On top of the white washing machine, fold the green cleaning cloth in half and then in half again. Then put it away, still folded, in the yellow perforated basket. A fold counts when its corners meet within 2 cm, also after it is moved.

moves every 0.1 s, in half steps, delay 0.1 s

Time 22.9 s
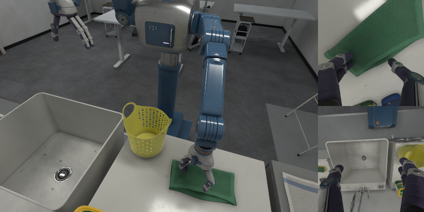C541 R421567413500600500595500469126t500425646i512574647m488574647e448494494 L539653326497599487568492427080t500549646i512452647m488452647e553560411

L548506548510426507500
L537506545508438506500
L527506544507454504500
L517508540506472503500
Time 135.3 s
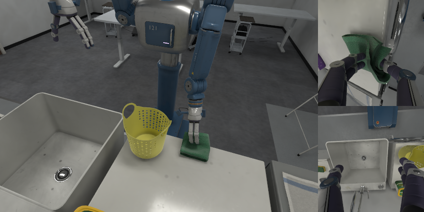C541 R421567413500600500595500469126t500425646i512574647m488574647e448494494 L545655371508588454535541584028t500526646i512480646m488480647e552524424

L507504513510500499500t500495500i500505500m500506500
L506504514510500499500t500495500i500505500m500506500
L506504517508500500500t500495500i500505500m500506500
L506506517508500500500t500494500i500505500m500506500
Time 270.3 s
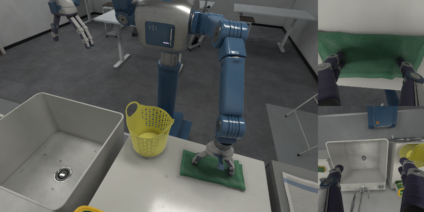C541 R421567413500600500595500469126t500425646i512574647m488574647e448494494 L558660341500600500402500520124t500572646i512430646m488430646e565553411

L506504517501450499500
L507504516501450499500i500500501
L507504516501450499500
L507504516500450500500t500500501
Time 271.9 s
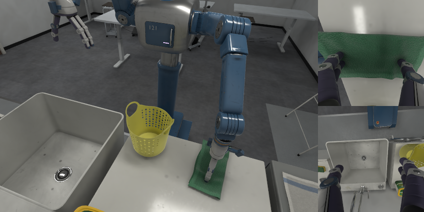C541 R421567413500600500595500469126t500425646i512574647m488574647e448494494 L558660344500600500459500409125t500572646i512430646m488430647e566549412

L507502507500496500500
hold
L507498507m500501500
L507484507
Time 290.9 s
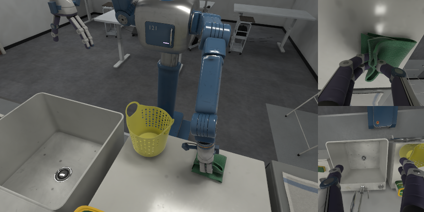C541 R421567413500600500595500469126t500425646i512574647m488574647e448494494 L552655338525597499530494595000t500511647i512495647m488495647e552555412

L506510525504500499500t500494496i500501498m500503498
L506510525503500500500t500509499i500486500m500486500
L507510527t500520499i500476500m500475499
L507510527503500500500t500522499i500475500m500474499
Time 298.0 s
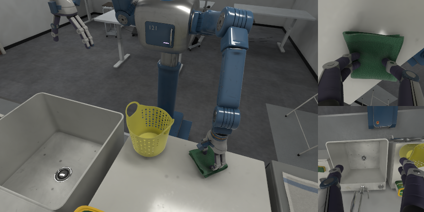C541 R421567413500600500595500469126t500425646i512574647m488574647e448494494 L557658349501600500468501595049t500534646i512467647m488467646e566544413

L503502525500544500500m500499501
L506502528501544499500
L506502531501544499500t500502500
L507502535501544499500m500499500
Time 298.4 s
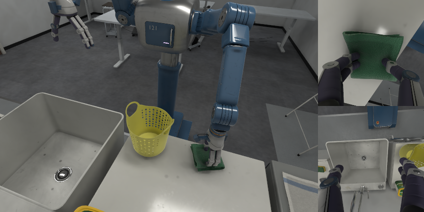C541 R421567413500600500595500469126t500425646i512574647m488574647e448494494 L556658353500600500499500600050t500534646i512467647m488467647e567541414

L507502538501544499500
L508502537501540499500
L508502531501530499500
L508502520501518499500
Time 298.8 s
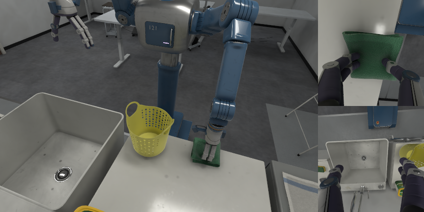C541 R421567413500600500595500469126t500425646i512574647m488574647e448494494 L556658359500600499529501596050t500534645i512467647m488467647e569537416

hold
Lt500502500
hold
hold
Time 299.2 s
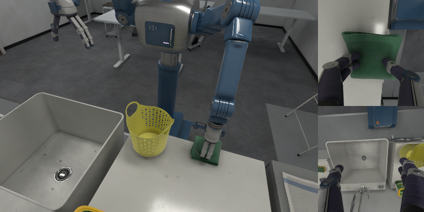C541 R421567413500600500595500469126t500425646i512574647m488574647e448494494 L557658361500600499537500593050t500534645i512467647m488467647e570536416

L507502510
L508500514
L507488513
L507476510499498499500
L506464511493498499500
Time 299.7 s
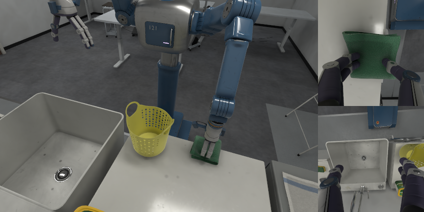C541 R421567413500600500595500469126t500425646i512574647m488574647e448494494 L557657362500600500537500593050t500535645i512467647m488467647e570535417

L506456514486498497500t500500501
L507460527480494494500t500499500m500501500
L508470540473490493500
L506482545473490493500
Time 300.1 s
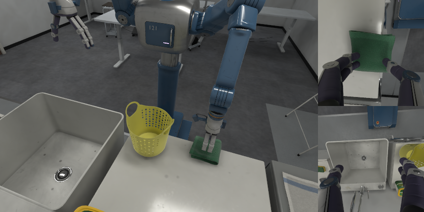C541 R421567412500600501595500469126t500425646i512574647m488574647e448494494 L557650364502600491535508593051t500535646i512467647m488466647e574527421

L504492544475492494500
L504500541477492494500
L503504540479492496500
L504508538479492496500
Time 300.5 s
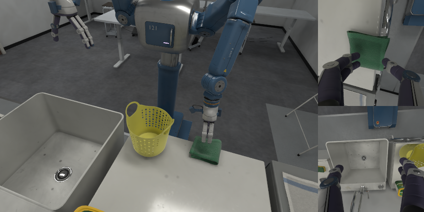C541 R421567413500600500595500469126t500425646i512574647m488574647e448494494 L557647370506596473530524592050t500534645i512467647m488467647e575520426

L504510535479492496500
L501510533480494497500
L499508524484496499500
hold
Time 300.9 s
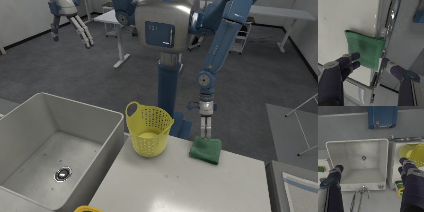C541 R421567413500600500595500469126t500425646i512574647m488574647e448494494 L556649376510591459527537589050t500534645i512467647m488467647e571519426

hold
hold
hold
hold
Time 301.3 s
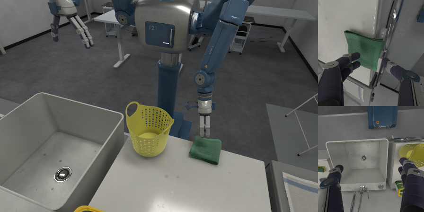C541 R421567412500600500595500469126t500425646i512574647m488574647e448494494 L556649377511589456526540588050t500535645i512467647m488467647e570519426

L503506503493498499500t500507500i500493500m500493500
L499512501486498497500t500519500i500481500m500481500
L499516501483496497500t500519500i500480500m500480500
L499516501484496499500
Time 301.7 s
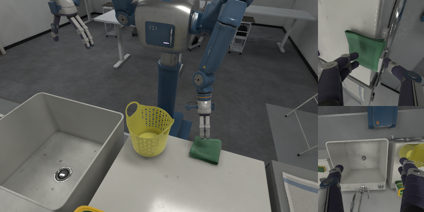C541 R421567413500600500595500469126t500425646i512574647m488574647e448494494 L556650376512587452526544586064t500542646i512460647m488460647e567521425

L500516500486498500500
L501516499487500501500t500502500
L501514499489500503500
L501514499492500503500
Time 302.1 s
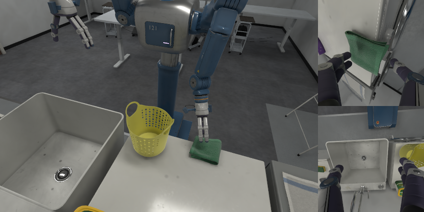C541 R421567413500600500595500469126t500425646i512574647m488574647e448494494 L555654375512582444524552582091t500554646i512446647m488447647e561525422

L501514499492500503500
L501514499493500501500
L501514499
L501514501
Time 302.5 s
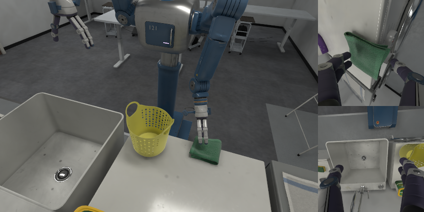C541 R421567413500600500595500469126t500425646i512574647m488574647e448494494 L554657374511578439523558578091t500555646i512446647m488446647e560530419

L501516501
L503516500
L503514500
L503512500
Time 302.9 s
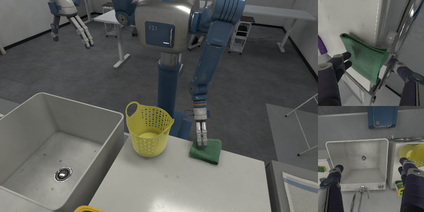C541 R421567413500600500595500469126t500425646i512574647m488574647e448494494 L554660373511578439523558578091t500555646i512446647m488446647e558533418

L501510496
L497504489
L496500484
L497498486
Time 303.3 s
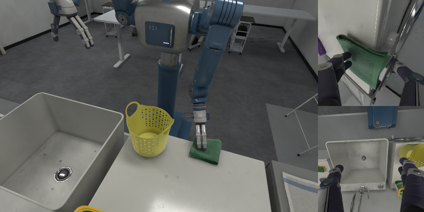C541 R421567413500600500595500469126t500425646i512574647m488574647e448494494 L554662372511578439523558578091t500555646i512446647m488446647e557535417

L497496486
L496496487
L499492487
L499488490
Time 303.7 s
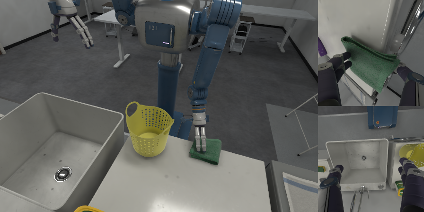C541 R421567413500600500595500469126t500425646i512574647m488574647e448494494 L552662368511578439523558578091t500555646i512446647m488446647e556535417

L501484493
L501482496
L501480499
L500480500
